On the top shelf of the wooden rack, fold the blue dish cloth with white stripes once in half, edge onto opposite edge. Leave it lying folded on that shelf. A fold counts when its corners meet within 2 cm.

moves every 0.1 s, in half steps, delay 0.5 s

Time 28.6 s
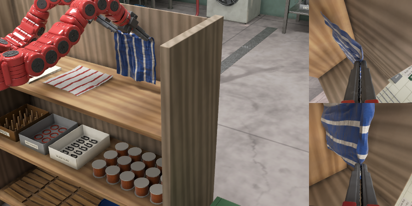C529 R488650662558570543543430557002e417620598 L454649688580559491550443565002e363641686

hold
hold
hold
hold
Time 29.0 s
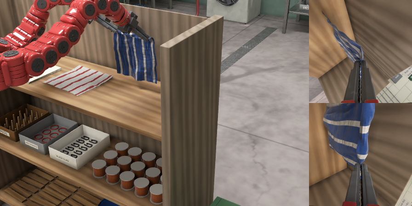C529 R488650662558570542543430557002e417620598 L454649688580559491550443565002e363641686

hold
hold
hold
hold
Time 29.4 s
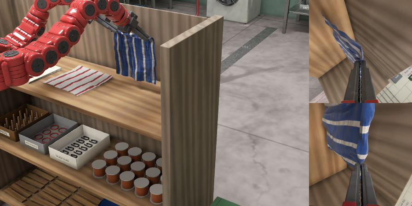C529 R488650662558570542543430557002e417620598 L454649688580559491550443565002e363641686

hold
hold
R493516490496500502500 L491512491496500502500
R486532480492500506500 L485530483494500505500
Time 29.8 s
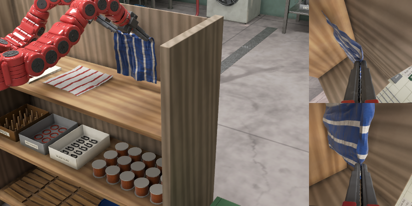C529 R488650662558570542543430557002e417620598 L454649688580559491550443565002e363641686

R479552470485500511500 L476550472488500508500
R473562462480500514500 L470562463485500511500
R466568456476500515500 L464566455484500512500e471538500
R461568450475502518500 L459570451483500515500e472532498
